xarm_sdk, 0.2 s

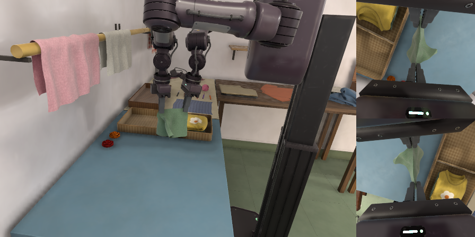R 360 23 186, 15 9 -98, 55 -83 1, 5. L 448 81 186, 0 -1 -100, -55 84 -1, 2. Base. Camera 126 922 547, 26 -88 -40, -95 -30 6
right.set_servo_cartesian([359.8, 22.6, 186.2, 179.4, -10.3, 33.7])
right.set_gripper_position(40)
left.set_servo_cartesian([447.9, 80.7, 185.9, -179.5, -0.3, -146.6])
left.set_gripper_position(14)
base.move(0.0, 0.0, 0.0)

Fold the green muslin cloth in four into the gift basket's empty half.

right.set_servo_cartesian([372.4, 3.5, 189.1, 178.2, -10.0, 38.9])
right.set_gripper_position(52)
left.set_servo_cartesian([454.4, 69.4, 189.2, -178.5, -0.8, -141.5])
left.set_gripper_position(7)
base.move(0.1, 0.0, 0.0)
